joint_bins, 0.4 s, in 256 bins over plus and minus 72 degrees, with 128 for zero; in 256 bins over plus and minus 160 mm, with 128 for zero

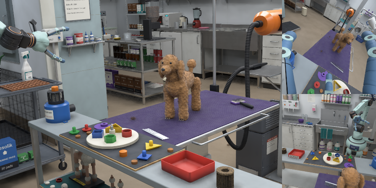R joints 22 -21 138 102 56 -26, 418 53 432, 82 54 -21, 53 -84 -11, 142, tips 0 -82 147, 71 41 147, -71 41 147. Torso joints 285. Base. Camera 77 -1646 597, 39 89 -24, 91 -41 -5

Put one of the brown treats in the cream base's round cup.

127 127 128 128 127 128 255 128 128 128 128 128 128 128 128 128 128 144 90 128
